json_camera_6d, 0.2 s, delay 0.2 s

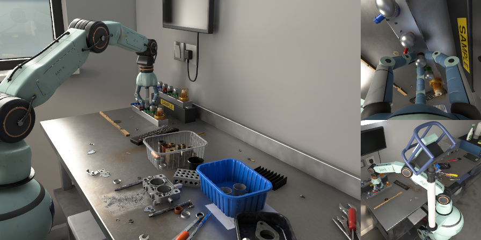R -145 -68 1481, -1 94 35, 91 16 -39, 25, tips 0 -22 146, 19 8 146, -17 9 146. Base. Camera 488, 1 -94 -34
{"arm": {"position": [-0.145, -0.068, 1.481], "rotation": [0.423, -0.314, 0.850, 0.906, 0.156, -0.393], "gripper": 0.025, "thumb": [0.000, -0.022, 0.146], "index": [0.019, 0.008, 0.146], "middle": [-0.017, 0.009, 0.146]}, "base": [0.000, 0.000, 0.000]}

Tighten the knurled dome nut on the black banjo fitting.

{"arm": {"position": [-0.145, -0.077, 1.478], "rotation": [0.422, -0.314, 0.851, 0.907, 0.155, -0.392], "gripper": 0.028, "thumb": [0.000, -0.022, 0.146], "index": [0.019, 0.011, 0.146], "middle": [-0.019, 0.011, 0.147]}, "base": [0.000, 0.000, 0.000]}
